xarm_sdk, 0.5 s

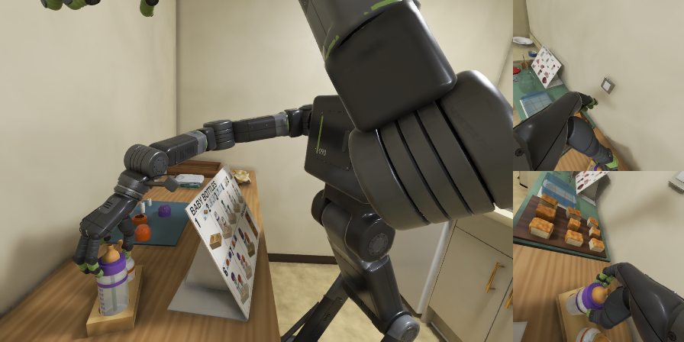R 599 37 963, 0 0 -100, 74 67 0, 44, tips 14 17 124, 24 76 125, 6 75 125, -10 41 57, -22 41 52. L 546 190 1404, 54 -61 -58, -69 -71 12, 96, tips 15 12 123, 21 -106 124, 4 -106 125, -13 -107 122, -28 -104 102. Base. Camera 474 530 1300, -33 -91 -26, -94 32 9
right.set_servo_cartesian([598.8, 36.7, 963.3, -179.9, -0.1, 132.4])
right.set_gripper_position(387)
right.move_thumb(14.0, 16.9, 124.3)
right.move_index(24.4, 75.7, 125.3)
right.move_middle(5.9, 75.4, 125.0)
right.move_ring(-9.6, 41.5, 56.7)
right.move_little(-21.6, 40.9, 51.5)
left.set_servo_cartesian([545.9, 190.4, 1404.5, 168.6, -53.7, -34.8])
left.set_gripper_position(850)
left.move_thumb(15.0, 12.0, 123.1)
left.move_index(21.1, -105.6, 124.2)
left.move_middle(4.0, -106.2, 125.3)
left.move_ring(-12.6, -106.9, 121.5)
left.move_little(-28.1, -104.4, 102.2)
base.move(0.0, 0.0, 0.0)

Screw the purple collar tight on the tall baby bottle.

right.set_servo_cartesian([598.0, 36.9, 949.2, -179.8, 0.2, 107.8])
right.set_gripper_position(255)
right.move_thumb(19.1, 47.4, 116.3)
right.move_index(22.3, 59.2, 121.9)
right.move_middle(5.6, 61.1, 121.0)
right.move_ring(-10.6, 42.9, 55.8)
right.move_little(-21.4, 41.4, 51.0)
left.set_servo_cartesian([545.1, 190.5, 1404.7, 168.6, -53.7, -34.8])
base.move(-0.1, 0.1, 0.0)
